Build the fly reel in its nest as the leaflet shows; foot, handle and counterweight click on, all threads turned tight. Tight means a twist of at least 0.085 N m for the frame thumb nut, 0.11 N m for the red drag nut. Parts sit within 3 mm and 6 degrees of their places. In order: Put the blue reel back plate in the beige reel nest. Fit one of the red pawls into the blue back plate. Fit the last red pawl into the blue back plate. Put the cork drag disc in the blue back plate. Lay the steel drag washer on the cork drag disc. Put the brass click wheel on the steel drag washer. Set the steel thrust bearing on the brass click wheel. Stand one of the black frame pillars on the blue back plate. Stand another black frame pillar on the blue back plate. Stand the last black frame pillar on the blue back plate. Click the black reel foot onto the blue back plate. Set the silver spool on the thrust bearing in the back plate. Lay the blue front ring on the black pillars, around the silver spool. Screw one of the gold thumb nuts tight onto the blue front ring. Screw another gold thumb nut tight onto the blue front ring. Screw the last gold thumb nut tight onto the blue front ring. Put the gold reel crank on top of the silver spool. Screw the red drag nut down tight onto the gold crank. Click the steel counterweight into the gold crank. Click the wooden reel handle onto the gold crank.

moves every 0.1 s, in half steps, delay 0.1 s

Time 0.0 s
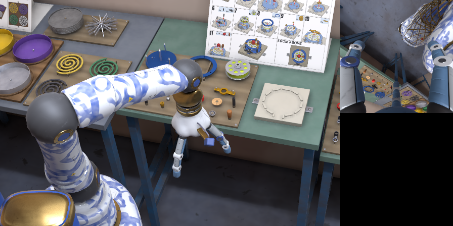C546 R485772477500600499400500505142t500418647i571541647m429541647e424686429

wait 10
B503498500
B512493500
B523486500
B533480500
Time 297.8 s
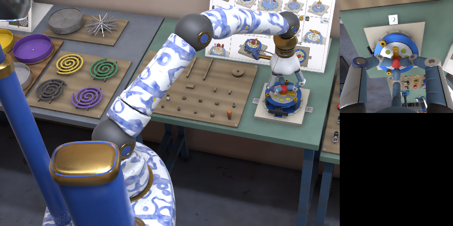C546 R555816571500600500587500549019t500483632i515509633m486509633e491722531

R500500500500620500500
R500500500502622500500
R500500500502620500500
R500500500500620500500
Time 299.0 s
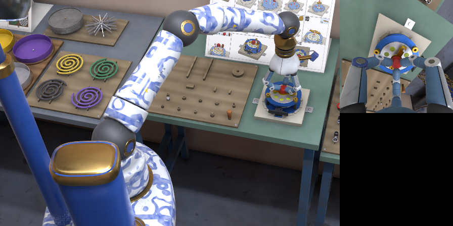C546 R555816570500600500450500414019t500482632i515509633m485509633e482728544

R500500500500514500500t500498500i502501500m499501500
R500500500500464500500t500497500m498501500
R500500500500420500500t500497500i503502500m497502500
R500500500498392498500t500496500i504502500m495503500
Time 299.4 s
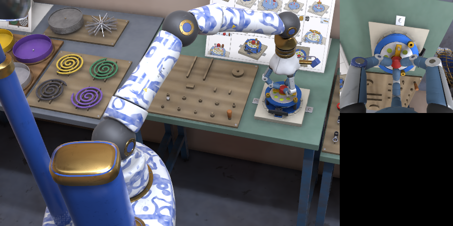C546 R555816570500600500437500423021t500481632i516510633m484509633e482728544

R500500500498382498500i504502500m496502500
R500500500500380500500
R500500500500378500500
R500498500500378498500
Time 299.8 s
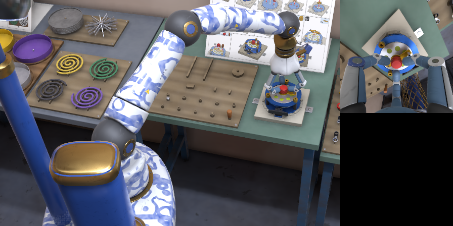C546 R555816571500600500501500400030t500477632i519511633m480512633e484726541

R500498500500378500500
R500500500498380500500
R502500500498380500500
R500498500500380500500
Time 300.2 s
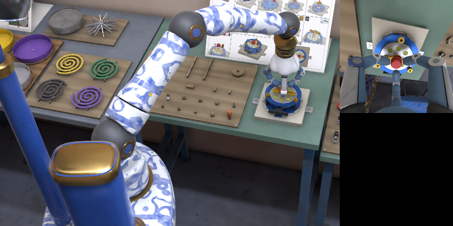C546 R555816571500600500584500446031t500477632i520512633m480512633e487724536

R500498500500380500500
R500500500500380500500
R500500500498380500500
R500500500498380500500
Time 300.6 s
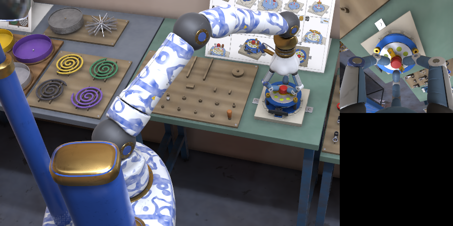C546 R555816571500600500595500530031t500477632i520512633m480512633e490722532

R500500500500380500500
R500500500500380500500
R500498498500380498500
R498498500498380498500
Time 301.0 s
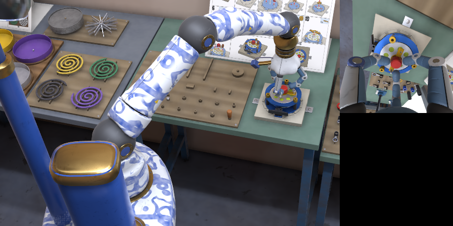C546 R555816571500600500548500588031t500477632i520512633m480512633e493722527

R498500500498380500500
R498502500498380500500
R500500500498380500500
R500498500498378500500
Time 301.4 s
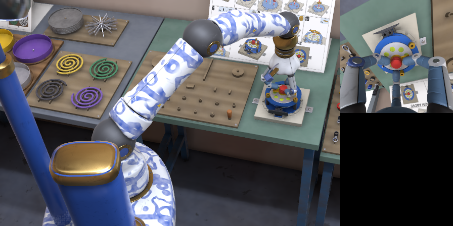C546 R555817571500600500454500589031t500477632i520512633m480512633e496722523

R500500500498380500500
R500500500500380500500
R500500500500380500500
R500500500498384500500t500504500i498498500m503499500
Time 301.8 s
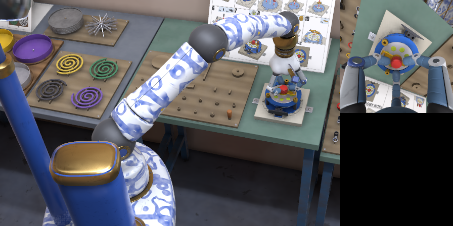C546 R555816571500600500402500521031t500477632i520512633m480512633e499723519

R500500500498402500500t500506500i496497500m505497500
R500500500500428500500
R500500498500462500500t500504500i495498500m505497500
Rt500503500i495498500m505497499
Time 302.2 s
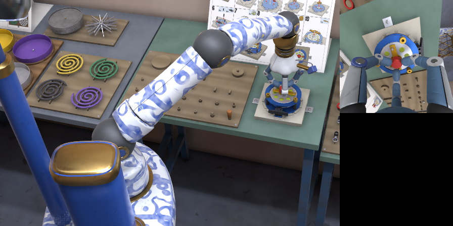C546 R555816571500600500411499454022t500482632i518510633m483510633e502724515

Rt500498500i495498500m505497500
R500500500t500499499i499499499m502499499
R500502500500504500500t500502498i496498497m504498497
R500502500502524500500t500503498i495498496m505498496
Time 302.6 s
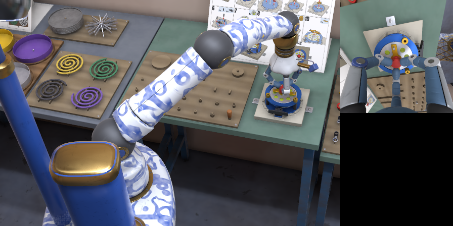C546 R554816571500600500414499449019t500481633i515508634m485508634e502724515

R500500500502550500500
R500500500500582500500t500504498m505497496
R500500500500608500500i494497497m506496496
R500500500502620500500t500505498i493497496m507495496
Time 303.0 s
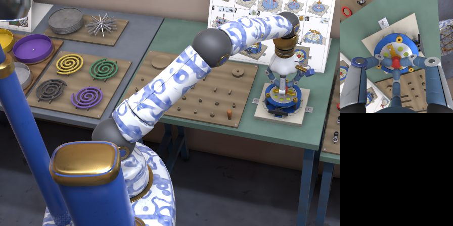C546 R555816571500600500402500480019t500482632i515508632m486509633e501723517

R500500500502620500500t500505497m507495495
R500500500500620500500
R500500500500620502500
R500500500502620502500
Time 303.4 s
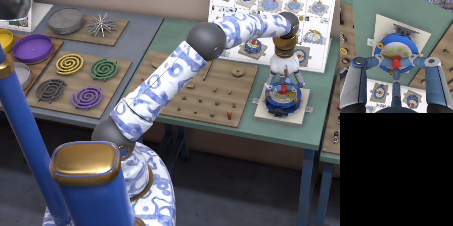C546 R555816571500600500421500562019t500482632i515508633m485509633e498722521

R500500500502620500500
R500500500500622500500
R500500500500622500500
R500500500502622500500
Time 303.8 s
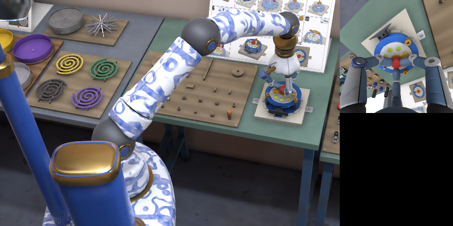C546 R555816571500600500496500600019t500482632i515508633m486509633e494722526

R500500500502622500500
R500500500502620502500
R500500500502620502500
R500500500500620500500
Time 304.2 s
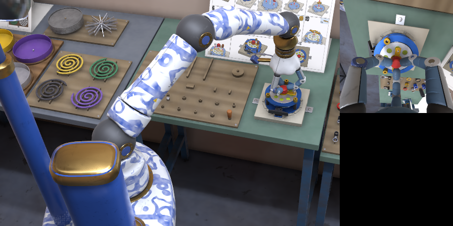C546 R555816571500600500575500567019t500482632i515508633m486509633e491722530

R500500500500622500500
R500500500500620500500
R500500500502620500500
R500500500502622500500
